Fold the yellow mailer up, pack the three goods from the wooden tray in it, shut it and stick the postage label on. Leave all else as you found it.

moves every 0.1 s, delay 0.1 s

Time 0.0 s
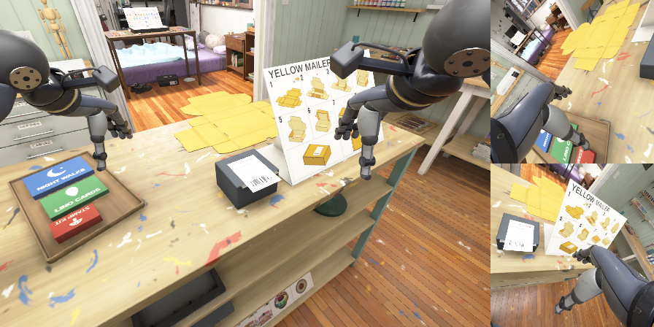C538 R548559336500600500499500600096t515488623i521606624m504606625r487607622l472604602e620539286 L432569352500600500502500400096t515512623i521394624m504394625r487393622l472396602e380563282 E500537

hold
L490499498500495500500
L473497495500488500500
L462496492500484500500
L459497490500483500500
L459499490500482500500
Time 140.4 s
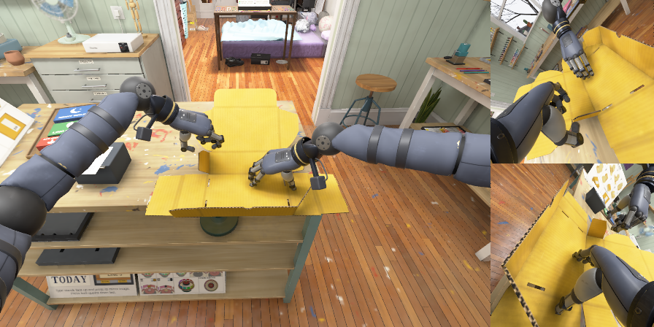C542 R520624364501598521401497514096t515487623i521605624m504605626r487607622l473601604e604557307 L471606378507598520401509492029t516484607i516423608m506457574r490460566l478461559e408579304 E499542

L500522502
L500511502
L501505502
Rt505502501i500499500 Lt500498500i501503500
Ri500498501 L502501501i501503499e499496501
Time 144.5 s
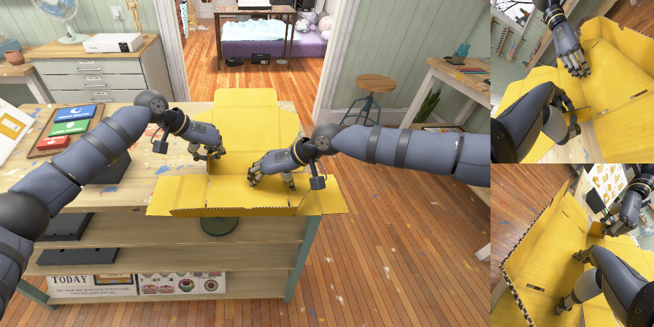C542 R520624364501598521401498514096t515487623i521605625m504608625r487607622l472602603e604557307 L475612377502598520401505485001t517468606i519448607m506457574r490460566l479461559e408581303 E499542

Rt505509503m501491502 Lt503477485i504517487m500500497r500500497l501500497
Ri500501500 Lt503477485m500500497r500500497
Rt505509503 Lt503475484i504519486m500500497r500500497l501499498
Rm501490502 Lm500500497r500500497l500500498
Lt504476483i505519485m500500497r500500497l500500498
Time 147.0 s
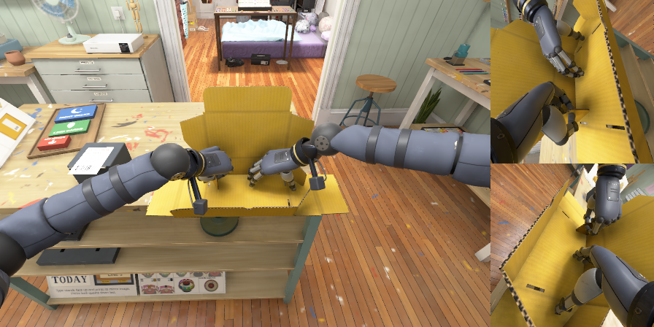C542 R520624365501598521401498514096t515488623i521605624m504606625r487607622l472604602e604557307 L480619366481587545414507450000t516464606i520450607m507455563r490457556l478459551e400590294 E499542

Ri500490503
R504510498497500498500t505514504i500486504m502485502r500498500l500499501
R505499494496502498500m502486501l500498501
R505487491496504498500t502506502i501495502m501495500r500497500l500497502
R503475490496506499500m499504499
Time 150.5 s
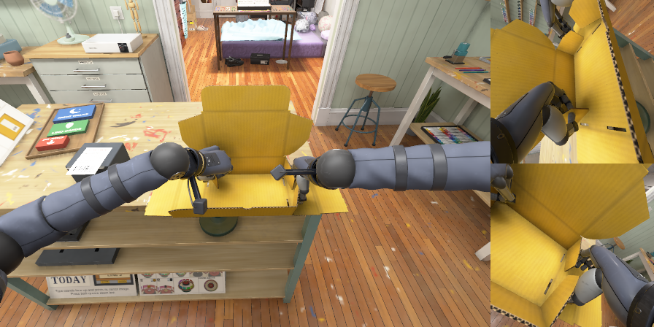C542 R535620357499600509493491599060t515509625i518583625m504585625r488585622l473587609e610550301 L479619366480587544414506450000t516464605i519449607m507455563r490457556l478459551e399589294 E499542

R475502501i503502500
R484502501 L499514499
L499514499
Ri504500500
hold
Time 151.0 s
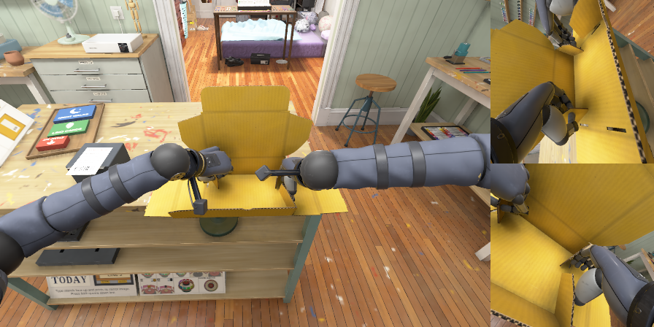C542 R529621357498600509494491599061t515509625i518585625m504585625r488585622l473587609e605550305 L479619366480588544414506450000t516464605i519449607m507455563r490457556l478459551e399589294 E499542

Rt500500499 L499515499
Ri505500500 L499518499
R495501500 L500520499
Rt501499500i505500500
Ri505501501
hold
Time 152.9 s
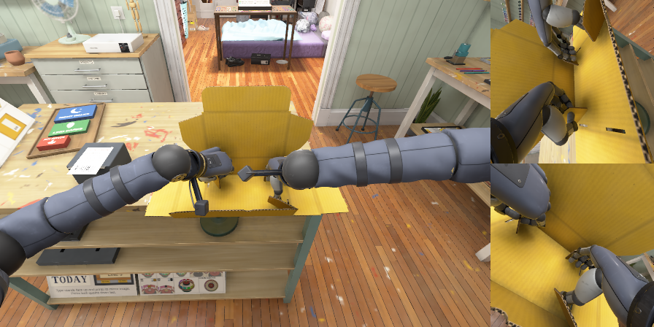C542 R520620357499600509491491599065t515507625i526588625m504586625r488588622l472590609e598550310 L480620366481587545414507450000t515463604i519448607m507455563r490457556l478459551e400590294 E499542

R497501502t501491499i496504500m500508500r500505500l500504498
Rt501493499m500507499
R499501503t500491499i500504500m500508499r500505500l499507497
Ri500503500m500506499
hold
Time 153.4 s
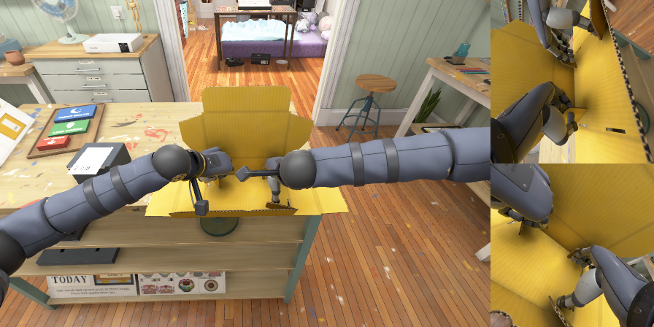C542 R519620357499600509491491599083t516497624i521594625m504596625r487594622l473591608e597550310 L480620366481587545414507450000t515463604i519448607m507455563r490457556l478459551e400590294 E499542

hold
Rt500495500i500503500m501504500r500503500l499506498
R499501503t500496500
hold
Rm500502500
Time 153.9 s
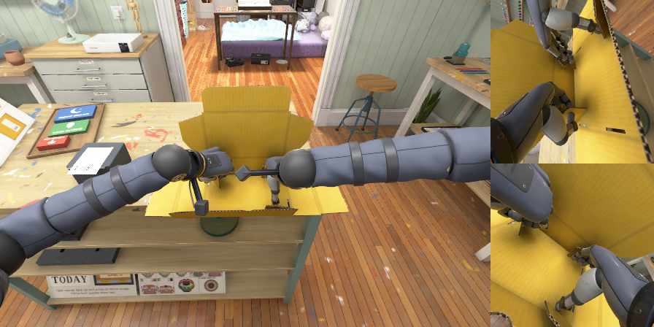C542 R519620357499600509491491599093t515491624i521598625m504601625r487598622l472598606e597550310 L480620366481587545414507450000t515463604i519448607m507455563r490457556l478459551e400590294 E499542

Rt500506502i500497501m500498501
Rt500513502i500494501m500496500
Rt500518503i500492502m500494501
Rt500516502i500493501m500495500
Rt500508501
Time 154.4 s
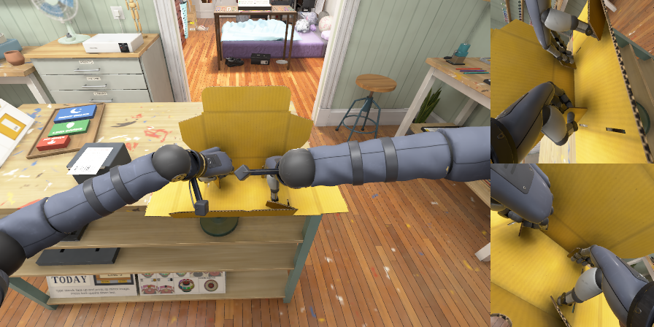C542 R519620358499600509491491599077t515503626i521593626m504597625r487599622l472599605e597550310 L480620366481587545414507450000t515463604i519448607m507455563r490457556l478459551e400590294 E499542

Rt500497500i500502500m500501500r500501500l500501500
Rt500486498i500509499m500505500r500502500l500502499
Rt500482497i500511498m500507499r500502500
Rt501484497r500502500
Rt501487497m500505499
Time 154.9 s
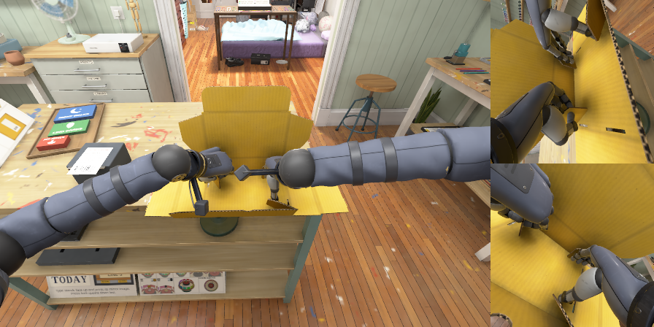C542 R519620358499600509491491599082t514501626i521597626m504598626r487601622l472600605e597550310 L480620366481587545414507450000t515463604i519448607m507455563r490457556l478459551e400590294 E499542

Rt501489497i500504500m500507500r500503500l500503498
Rt500491497m500507500
R500501503
hold
Rt500496498i500502499m500505499r500503500l499505497
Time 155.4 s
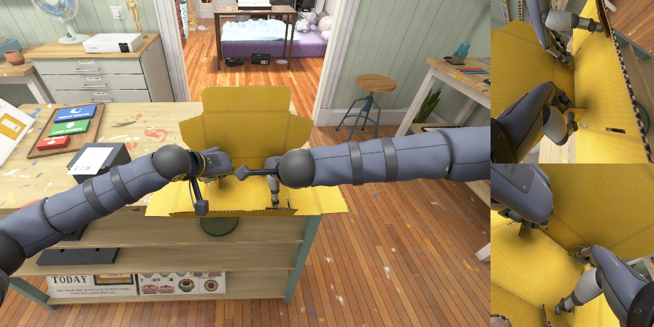C542 R519620358499600509491491599096t515486622i521604625m504605625r487604622l473599605e597550310 L480620366481587545414507450000t515463604i519448607m507455563r490457556l478459551e400590294 E499542

R499501502
hold
Rt503498500m500503500
Rt502499500
Rt503501500
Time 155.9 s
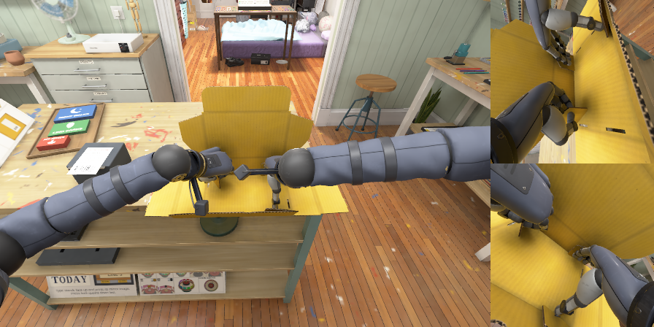C542 R518620358499600509491491599096t515485621i521606624m504608625r487607622l473601604e597550310 L480620366481587545414507450000t515463604i519448607m507455563r490457556l478459551e400590294 E499542

Rt502501500m500502499
Rt502502500m500501499
hold
Rt501501501
Rt501501501m500501500
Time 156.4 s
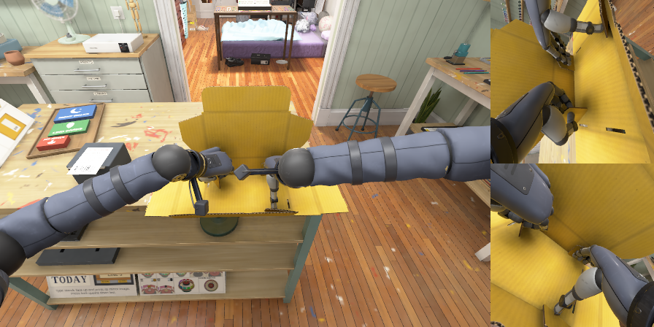C542 R518620358499600509491491599096t517487622i521606624m504607625r487607622l473601604e597550310 L480620366481587545414507450000t515463604i519448607m507455563r490457556l478459551e400590294 E499542

Rt500501501
Rt498500500
Rm501500499
Rt498499499m501500500
hold
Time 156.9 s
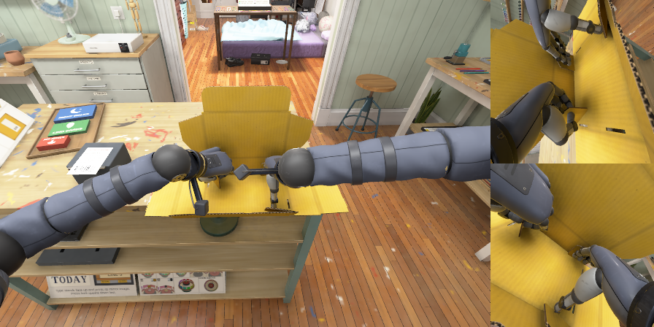C542 R518620358499600509491491599096t516489623i521606624m504607625r487607622l473601604e597550310 L480620366481587545414507450000t515463604i519448607m507455563r490457556l478459551e400590294 E499542

Rt499499499
Rt499499499
hold
Rt500499500
Rt501501501m500500499
Rt502501501
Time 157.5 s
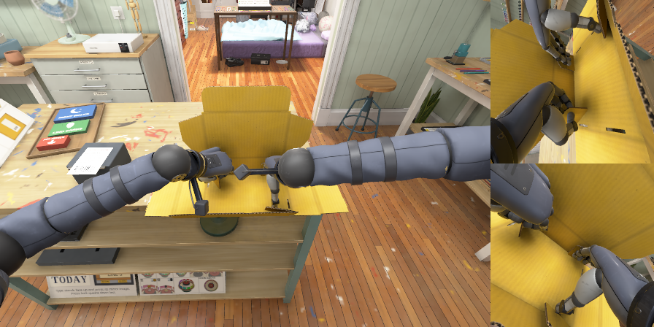C542 R518620358499600509491491599096t515488622i521606624m504607625r487607622l472602604e597550310 L480620366481587545414507450000t515463604i519448607m507455563r490457556l478459551e400590294 E499542

Rt502502501
Rt502502500
Rt501502500m500500501
hold
Rt501500500
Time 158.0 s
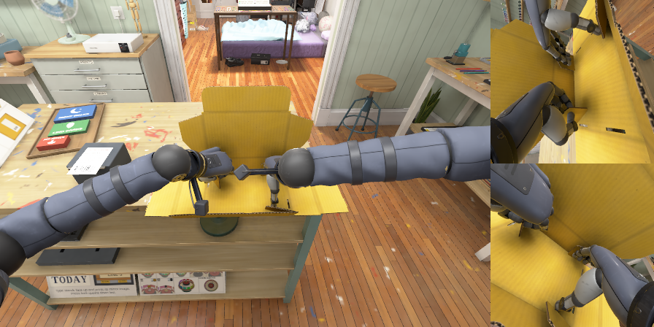C542 R518620358499600509491491599096t517492623i521606624m504606625r487607622l472602604e597550310 L480620366481587545414507450000t515463604i519448607m507455563r490457556l478459551e400590294 E499542

Rm500501500
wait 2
Rt501500499
hold
Rt501499499
Rt502500500
Rt501500500
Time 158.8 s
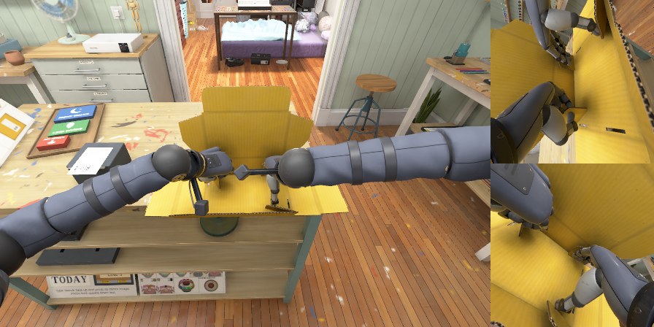C542 R518620358499600509491491599096t518493623i521606624m504606626r487607622l472602603e597550310 L480620366481587545414507450000t515463604i519448607m507455563r490457556l478459551e400590294 E499542

Rm499502499
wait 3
Rt500499500
hold
Rt499500500m500501500
hold
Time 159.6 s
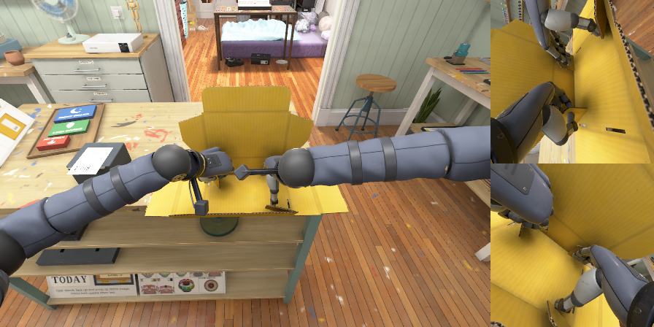C542 R518620358499600509491491599096t518493623i521606624m503607625r487607622l472602603e597550310 L480620366481587545414507450000t515463604i519448607m507455563r490457556l478459551e400590294 E499542

hold
Rt499499500m501500500
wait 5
Rt499499500
hold
R500502501
R500502498e499496500
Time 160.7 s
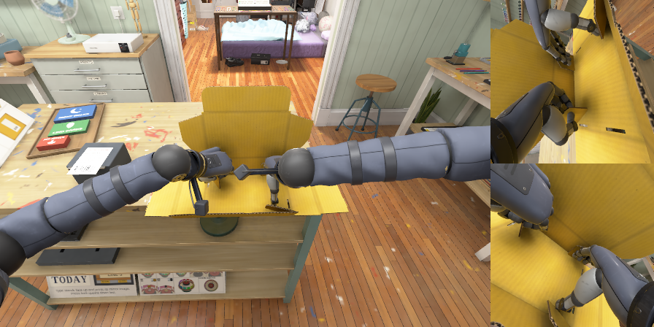C542 R518620358499600509491491599096t516493623i521606624m504606625r487607622l472603603e597550310 L480620366481587545414507450000t515463604i519448607m507455563r490457556l478459551e400590294 E499542

R500501496
R500501498
hold
hold
Rm499500500
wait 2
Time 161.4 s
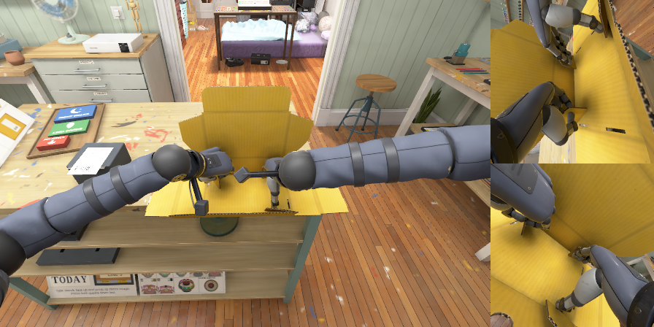C542 R518620356499600509491491599096t516494623i521606624m504606625r487607622l472603603e597549310 L480620366481587545414507450000t515463604i519448607m507455563r490457556l478459551e400590294 E499542

R500503504
hold
R500503503
hold
hold
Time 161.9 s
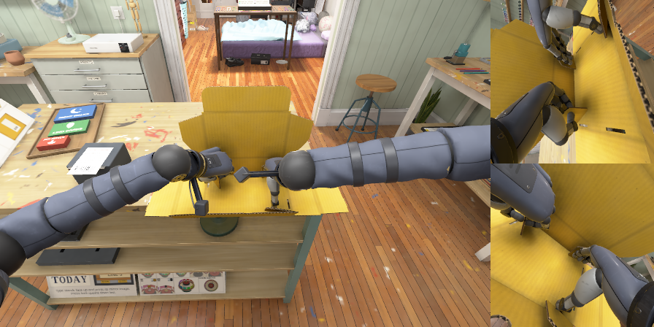C542 R518620357499600509491491599096t516493623i521606624m503606625r487607622l472603603e597550310 L480620366481587545414507450000t515463604i519448607m507455563r490457556l478459551e400590294 E499542

Rm501501500
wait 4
R514500505
R528498507t500501500i500498501m500498500r500498500l500499500
R536496506502499500500i500499501l499500500
R535495504504497500500t499502501i500497502m500495500r500496500l500499501
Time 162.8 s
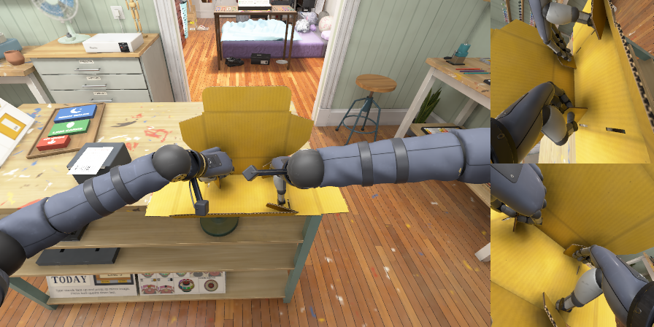C542 R524620358499600509491491599096t516493623i521605624m504606625r487606622l472603603e602549307 L481620366481587545414507450000t515463604i519448607m507455563r490457556l478459551e400590294 E499542

R530494501506497501500t499499501m500497500e528498477
R524494499507497501500t499500501i500495501m500495500r500496500l500499501
R520496497507497501500m500497500
R518497495507497500500t500503500i500496500m500497500r500497500
R516498493507497500500t500505501i500499500m500499500r500497500l500498501
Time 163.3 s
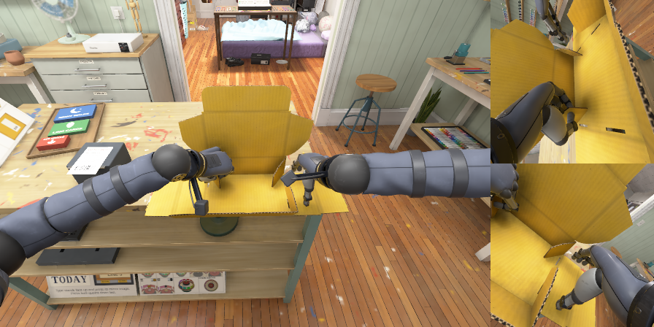C542 R539616358497598520486479597091t515494625i521599626m504600625r487601622l472600605e617550296 L480620366481587545414507450000t515463604i519448607m507455563r490457556l478459551e400590294 E499542

R515500491507497500500t500515502i500494501m500497500r500495500l500497501
R514501489507497500500t500502500i500499500m500499500
R513501487507497500500t500512501i500493501m500496500r500496500l500498501
R512502487507497500500t500494498i500501499l499500500
R512502487507497499500t500498499i500498499m500495500r500496500l499499501
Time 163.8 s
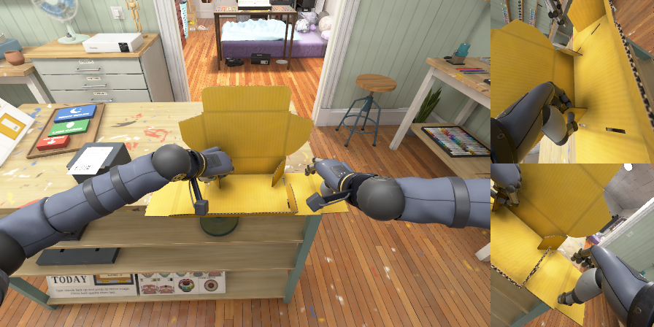C542 R547615352495594534480466592078t515503626i521594626m504597625r487595622l473593608e627554284 L480620366481587545414507450000t515463604i519448607m507455563r490457556l478459551e400590294 E499542

R513502487508497499500t500497499m500495500r500496500
R513502487508497500500t500502500i500496500m500495500r500496500l500497501
R512502487507497500500t500503500i500495500m500495500r500496500l500498501
R511502488507498500500i500495500m500496500
R507502493504499500500t500502500
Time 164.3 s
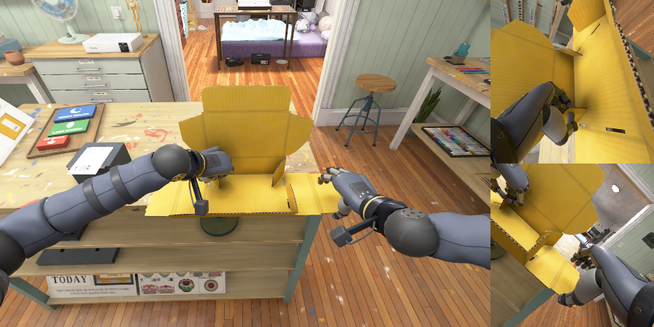C542 R554615344494588547475453585071t515503625i521590625m504589625r487589622l473589609e634559271 L480620366481587545414507450000t515463604i519448607m507455563r490457556l478459551e400590294 E499542

R502501499501499500500
R500501503t500510500i500494500m500497500
Rt500501500i500499500m499500500
Rt500504500i500497500m500498500
Rt500497499i500503500m500501500
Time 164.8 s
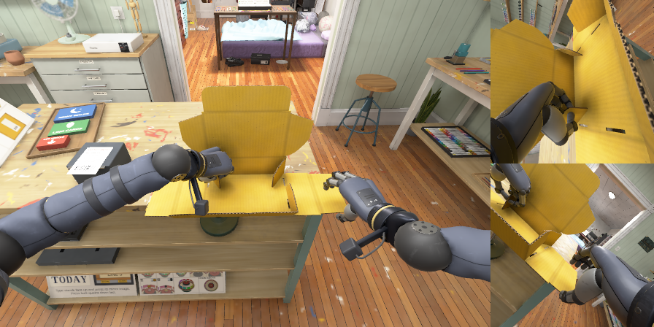C542 R556615342493586550474450582060t515510625i521584625m504586625r487588622l473590609e636560266 L480620366481587545414507450000t515463604i519448607m507455563r490457556l478459551e400590294 E499542

Re501507496
Re501513494
Re501512494
Re501512494
hold
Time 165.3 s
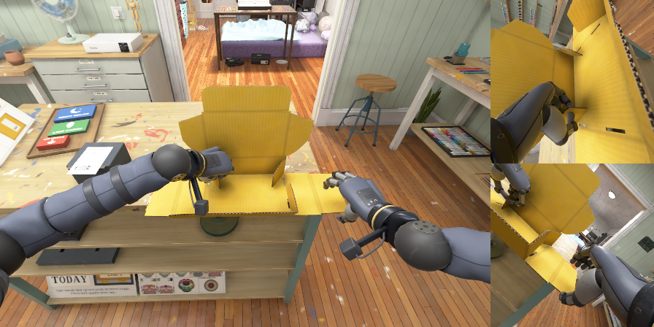C542 R556615342493586550474450582064t515507624i521587625m504586625r487588622l473590609e636564265 L480620366481587545414507450000t515463604i519448607m507455563r490457556l478459551e400590294 E499542

Re499511496
Re500513494
Re500512494
Re500510495
Re499510496
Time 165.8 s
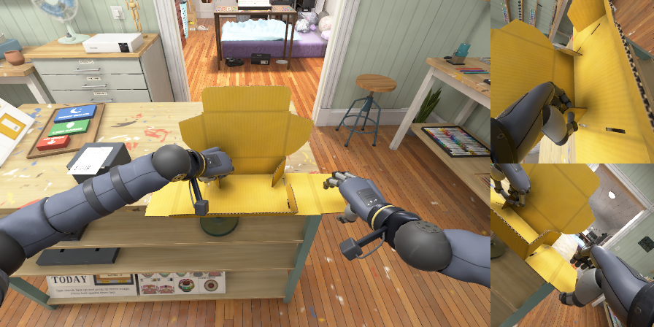C542 R556615342493586550474450582065t515507624i521587625m504586625r487588622l473590609e637570262 L480620366481587545414507450000t515463604i519448607m507455563r490457556l478459551e400590294 E499542

Re499512495
Re499513494
Re498513495
hold
hold
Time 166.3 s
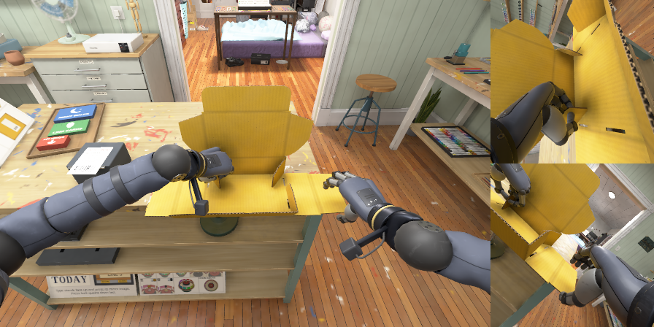C542 R556615342493586550474450582065t515507624i521587625m504586625r487588622l473590609e636576259 L480620366481587545414507450000t515463604i519448607m507455563r490457556l478459551e400590294 E499542

R500504502
R499516502
R498528502
R498528503
R499522505
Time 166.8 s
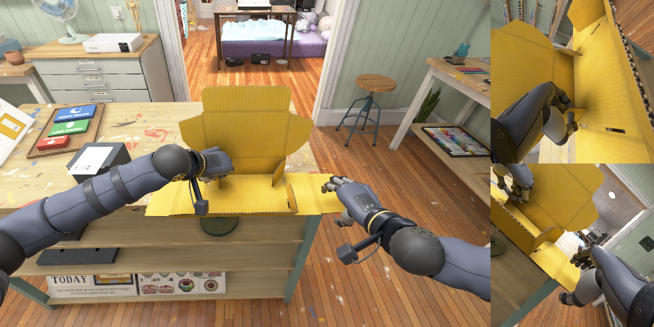C542 R556620342493586550474450582065t515507624i521587625m504586625r487588622l473590609e635579259 L480620366481587545414507450000t515463604i519448607m507455563r490457556l478459551e400590294 E499542

R499513510
R499508515
R499505522
R499503524
R500494517500498498500
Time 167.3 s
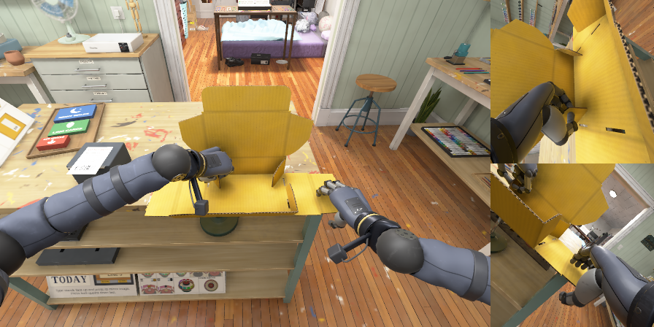C542 R555627348493586550474450582065t515507624i521587625m504586625r487588622l473590609e633584262 L480620366481587545414507450000t515463604i519448607m507455563r490457556l478459551e400590294 E499542

R501484507500496496500
R499480501500493494500
R497480500501490492500
R494481500501488491500
R493482500502487490500t499500501
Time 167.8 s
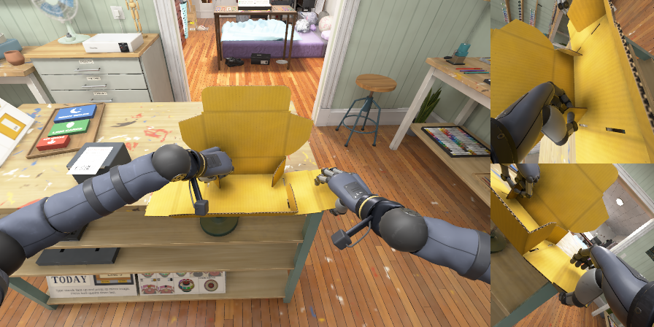C542 R554619351495586551462452579065t515506624i521587625m504586625r487588622l473590609e633580264 L480620366481587545414507450000t515463604i519448607m507455563r490457556l478459551e400590294 E499542

R491484499502486489500t499501501
R490486499502486489500t499498501i500503500m500504500r500503500l500503499
R489489499502486489500
R488490499502485490500t499497500i500505500m500505500r500505500l500504498
R487491499502485490500t499498500
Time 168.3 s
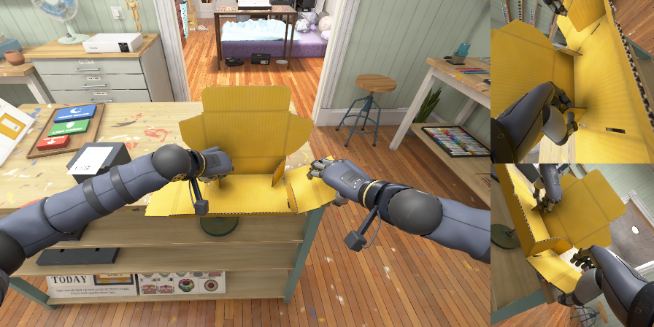C542 R550611350499584554434459563072t516502625i521589625m504589625r487590622l473592608e634574266 L480620366481587545414507450000t515463604i519448607m507455563r490457556l478459551e400590294 E499542

R487491499502485490500t499497499i500504500m500504500r500504500l500503499
R487492498502485490500
R487494498503485490500t499497500i500503500m500504500r500503500l499505498
R486496497503485491500m500502500 L499515500
R486497496503485491500t499498500i500503500m500503500r500503500l500503498 L499512500
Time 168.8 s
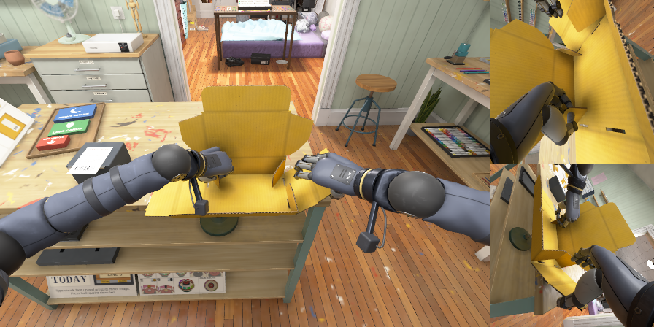C542 R543606348499581558413471540083t515496624i521594625m504595625r487595622l473595607e633570271 L480620366481587545414507450000t515463604i519448607m507455563r490457556l478459551e400590294 E499542

R486498495503485491500 L499509501
R485498495504485491500t499500501i500504500m500503500r500503500l499504498 L499506501
R485498495504485490500t499501501 L499503501
R487498495503486491500t500503501 L499501502
R492499498502491495500t500505501m500501500 L499500502
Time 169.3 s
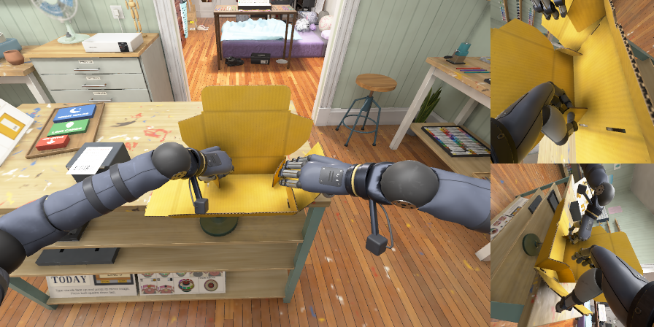C542 R535603344496577564402485513094t514490624i521599625m504598625r487599622l473596606e631567275 L480619365480588543414505450000t515463605i519449607m507455563r490457556l478459551e400589294 E499542

Rt500505501
Rt500505501
hold
hold
Rt500504500
